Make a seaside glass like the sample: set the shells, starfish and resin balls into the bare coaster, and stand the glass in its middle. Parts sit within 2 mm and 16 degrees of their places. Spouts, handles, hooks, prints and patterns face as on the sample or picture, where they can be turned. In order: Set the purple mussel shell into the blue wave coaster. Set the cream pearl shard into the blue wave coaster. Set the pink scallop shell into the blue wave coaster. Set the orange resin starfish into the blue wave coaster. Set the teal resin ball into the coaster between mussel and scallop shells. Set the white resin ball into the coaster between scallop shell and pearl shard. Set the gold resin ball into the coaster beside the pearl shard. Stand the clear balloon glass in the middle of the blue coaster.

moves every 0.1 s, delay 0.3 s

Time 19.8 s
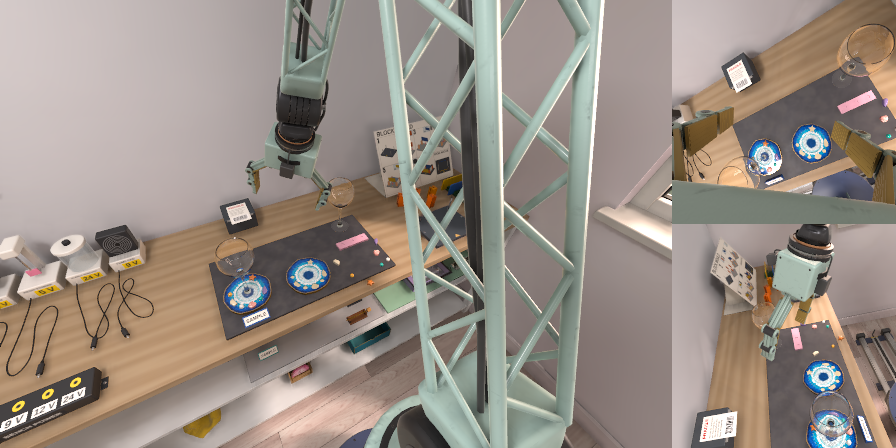C542 R465628418478593530596526489176e514456327

hold
B500498501
B500492504
B500484509
B500476513
B500469518
B499462522
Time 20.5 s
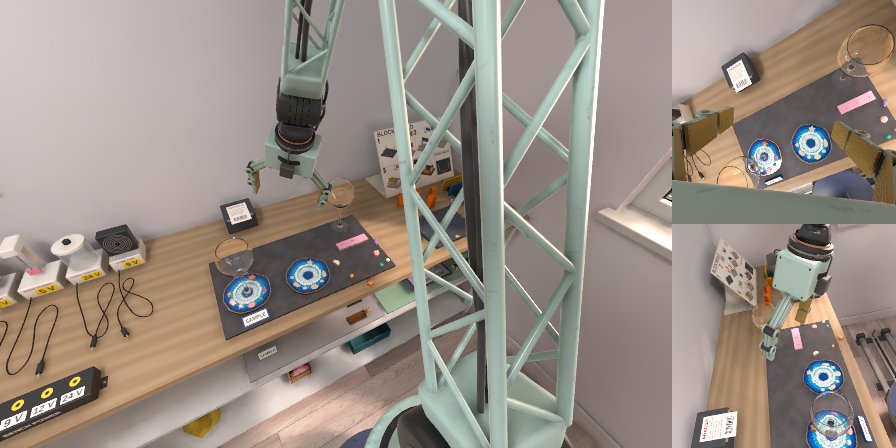C542 R466628418479593530596526489176e513456327

B498455525
B497450528
B496445531
B495441534
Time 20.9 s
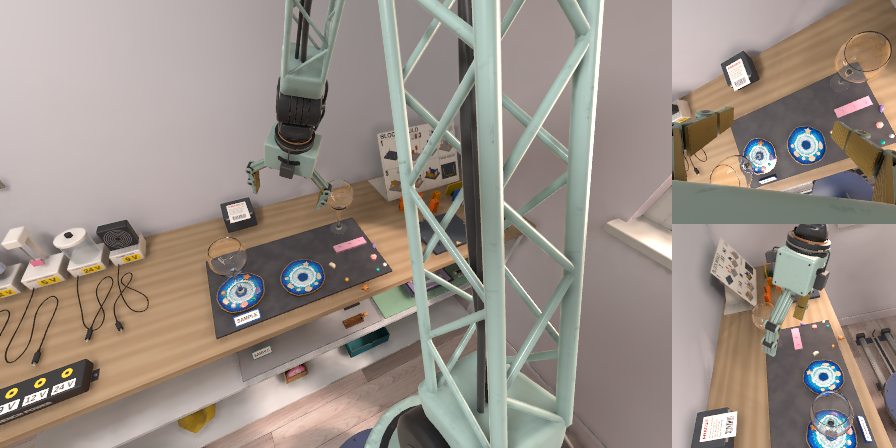C542 R466628418479593530596525489176e512456326

B493437536
B490435538
B488434539
B487434539
